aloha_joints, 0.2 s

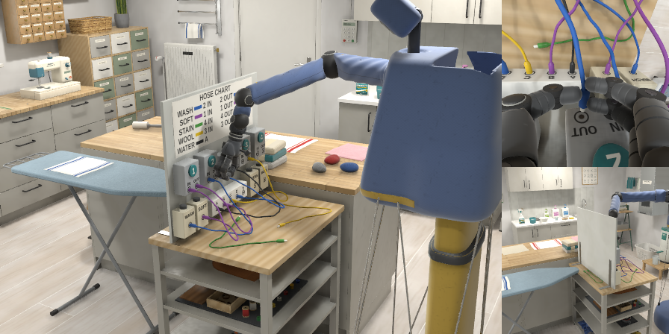R joints 90 34 -105 91 -59 -3 55, 884 -127 232, 19 21 -96, -4 98 21, 4, tips 0 -16 159, 15 8 162, -15 13 161. Torso joints 891. Base. Camera -515 1993 1134, 49 -81 -32, -86 -51 -2
[1.579, 0.601, -1.838, 1.588, -1.021, -0.049, 0.964, 0.03, 0.000, -0.016, 0.159, 0.015, 0.008, 0.162, -0.015, 0.013, 0.161, 0.891, 0.000, 0.000, 0.000]

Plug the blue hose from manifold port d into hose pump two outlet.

[1.575, 0.597, -1.835, 1.574, -1.012, -0.059, 0.962, 0.00, 0.000, -0.008, 0.155, 0.015, 0.001, 0.157, -0.015, 0.007, 0.157, 0.891, 0.000, 0.000, -0.001]
